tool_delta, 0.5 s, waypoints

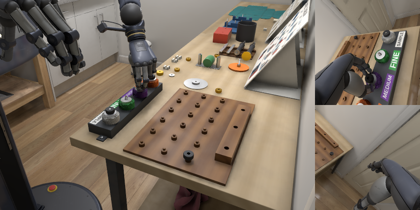R -169 140 369, 0 100 0, 96 0 -27, 96, tips 15 -12 123, 21 106 124, 4 106 125, -13 107 122, -28 104 102. L -63 394 799, 0 100 1, -36 -1 93, 28, tips 15 -25 124, 23 -68 126, 6 -68 126, -10 -40 66, -21 -40 59. Base. Camera 472, 0 51 86, 100 1 0

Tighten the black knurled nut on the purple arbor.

R500500500500500500500 L498499500500500406499t500500500i500500500m500500500r500500500l500500500 B500500500
